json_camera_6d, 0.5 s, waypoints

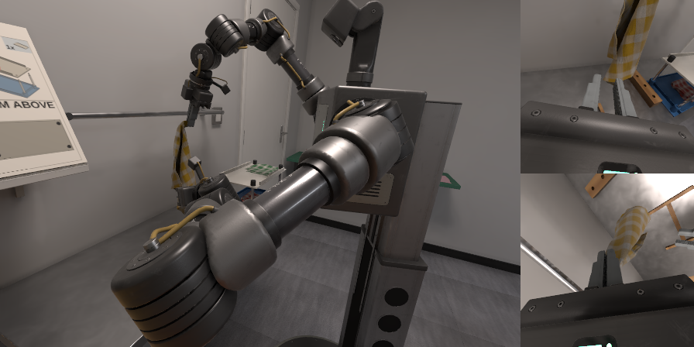R -229 -168 837, -35 82 46, 57 58 -59, 2. L -212 56 745, -58 3 81, 81 -12 58, 21. Base. Camera 487, 7 -96 -28
{"right": {"position": [-0.229, -0.168, 0.837], "rotation": [0.746, -0.053, 0.663, 0.566, 0.576, -0.590], "gripper": 0.002}, "left": {"position": [-0.212, 0.056, 0.745], "rotation": [-0.115, -0.992, -0.046, 0.806, -0.121, 0.579], "gripper": 0.021}, "base": [0.000, 0.000, 0.000]}

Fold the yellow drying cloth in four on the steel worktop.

{"right": {"position": [-0.237, -0.168, 0.831], "rotation": [0.824, 0.034, 0.566, 0.447, 0.573, -0.686], "gripper": 0.000}, "left": {"position": [-0.222, 0.037, 0.769], "rotation": [-0.232, -0.973, -0.002, 0.687, -0.165, 0.707], "gripper": 0.021}, "base": [0.000, 0.000, 0.001]}
